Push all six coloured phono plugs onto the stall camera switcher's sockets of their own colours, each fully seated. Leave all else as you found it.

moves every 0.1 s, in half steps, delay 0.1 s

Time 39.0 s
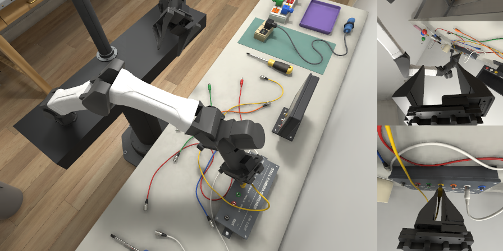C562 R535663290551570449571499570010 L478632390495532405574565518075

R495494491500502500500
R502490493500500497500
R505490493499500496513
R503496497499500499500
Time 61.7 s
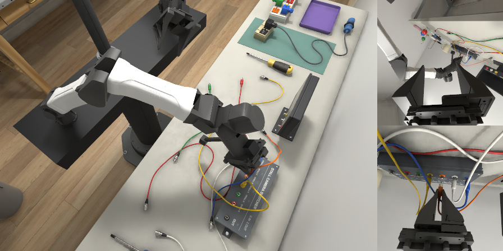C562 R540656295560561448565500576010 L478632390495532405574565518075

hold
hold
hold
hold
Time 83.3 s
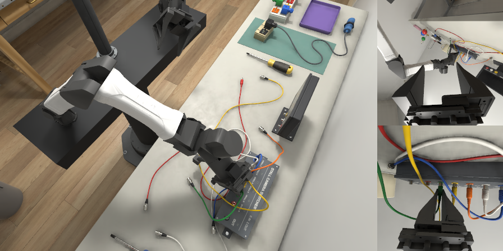C562 R532664281562554443570495571010 L478632390495532405574565518075

R371646569531492574500
hold
hold
R394622549527492561500 L516502494506500492465
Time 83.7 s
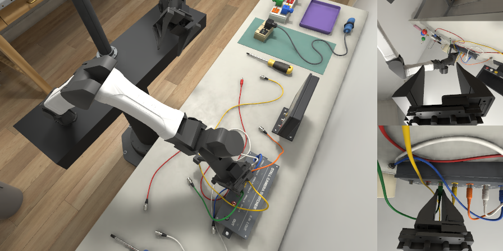C562 R532664282562554442570496571010 L478632390495532405574565518075

R419596535520494547500 L535506488515498484500
R444568528515496535500 L562512480526500475500
R466542519509496522500 L582518475535502467500
R484518509505498512500 L599524473545506460500
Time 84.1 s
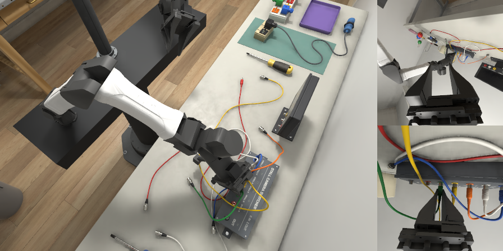C562 R532662281563552441570495571010 L484633388499540408580556524040

R500494503500500500500 L613532477551510458500
R506488500500500497500 L620538485555516459500
R509486498499500496513 L621544495557522465500
R507494502500498497500 L622548505560528471500
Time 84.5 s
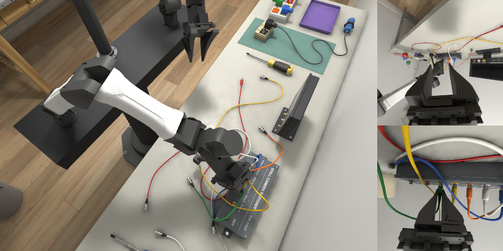C562 R533660281563550441571494570010 L505639383508565425592524531040

R500498503501500501500 L620554512560534477500
R489490515 L615558521556538482500
R476476521 L610562528554540489500
R467454535 L600568537551542495500
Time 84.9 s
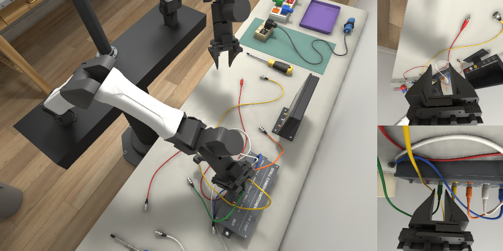C562 R533659282563550441571494570023 L528648385509587452599498515040

R461434540503500500500 L585574539545538500500
R451426541516504497500 L560574532531528502500
R442432540531508496500 L537570521515516502500
R445462543549512494500 L518554514507508502500
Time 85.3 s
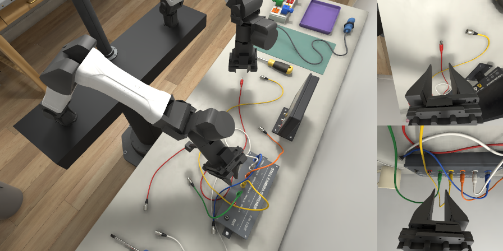C562 R526648288563552442571491570023 L544661391502597477599495490040

R449492539558518496500 L509536508
R455510534564522497500 L503520503
R461514532565526498500 L500510500500500500500
R464514532564528500500
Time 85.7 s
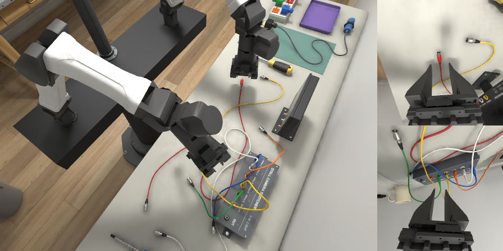C562 R516645295559568457577467555023 L546669393501598480599496486040

R463514533562530501500
R463514533561532502500
R464512532561534505517
R466510530559536506500
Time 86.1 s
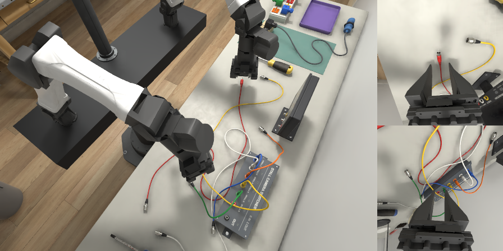C562 R509648301553582477585452522023 L546669393501598480599496487040

R466510528558538508500
R467512526557540511500
R467510526556540512500
R470508524554540513500
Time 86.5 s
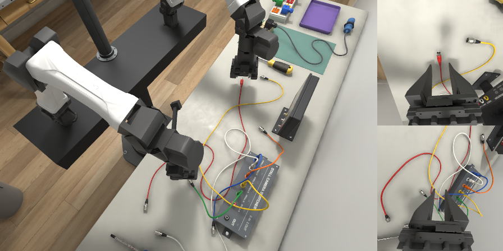C562 R503650307545589499588456482025 L546669393501598480599496487040

R472508522554540513500
R475506520552538513500
R478506514544536514500
R482504510538530512500
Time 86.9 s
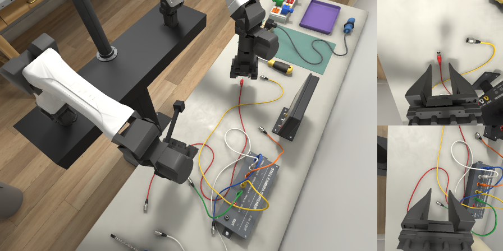C562 R497651311540590519582475448040 L546669393501598480599496487040

R485504508531524510500
R490502506521516508500
R493502504514512507500
R496502501508506503500
